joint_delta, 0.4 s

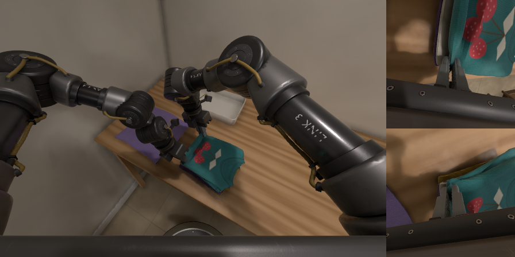R joints 97 -20 -137 59 -70 36 18, 533 -42 88, -16 -30 -94, -52 -78 34, 7. L joints 90 21 -113 119 -46 -14 -32, 410 37 88, 2 -40 -92, -55 -77 33, 7. Torso joints 729. Base. Head 0 52. Camera 125 0 648, 62 0 -79, 0 -100 0

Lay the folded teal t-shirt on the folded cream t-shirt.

R501493494482501514490498 L506509501500497509494498 E500500
